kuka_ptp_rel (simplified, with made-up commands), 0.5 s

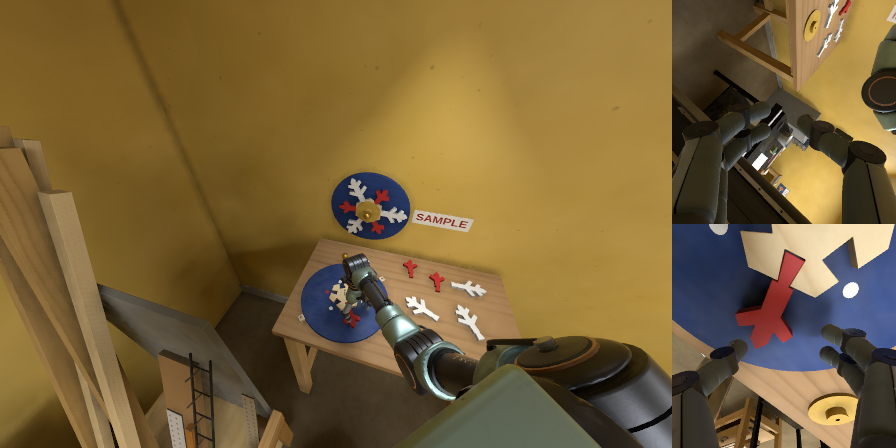R joints 21 8 65 6 -94 73, 496 -305 900, -13 -2 -99, 24 -97 -2, 69, tips 0 -44 145, 12 43 147, -12 42 147. L joints -49 -1 141 -123 94 -69, 155 37 1089, -4 -85 -53, 34 -51 79, 25, tips 0 21 145, 12 -20 147, -12 -20 147. Torso joints 917. Base. Head -26 39. Camera 129 -36 1690, 70 -34 -63, -44 -90 0

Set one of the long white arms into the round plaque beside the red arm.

R: PTP_REL {A1 -9.77, A2 18.50, A3 5.96, A4 19.48, A5 5.10, A6 6.15}
R: GRIP(77.7)
L: PTP_REL {A1 0.06, A2 0.39, A3 -0.05, A4 0.29, A5 -0.24, A6 0.18}
L: GRIP(25.0)
